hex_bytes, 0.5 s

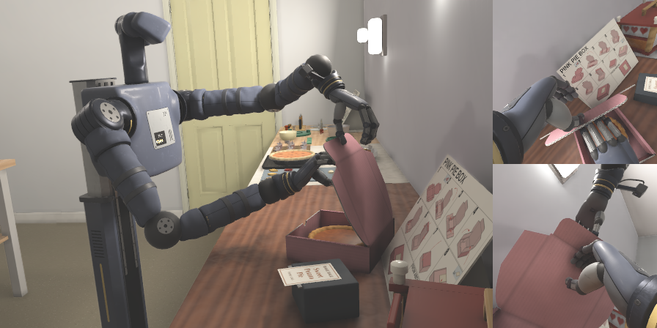R 245 292 1156, 89 25 -39, 23 -97 -10, 31, tips 15 24 124, 21 70 125, 4 69 125, -13 71 122, -27 74 109. L 253 199 1140, -6 98 -21, -81 8 58, 38, tips 16 -23 123, 21 -76 125, 4 -77 125, -13 -77 121, -28 -79 109. Base. Camera 1298, -1 21 98, 100 7 0

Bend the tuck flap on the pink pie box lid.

89165654FA867F77FEA868008008008008008007F581280E8008008008008008007B88169A06077FD7FD76880283A7FD800800800800800800800800800800800800800800800
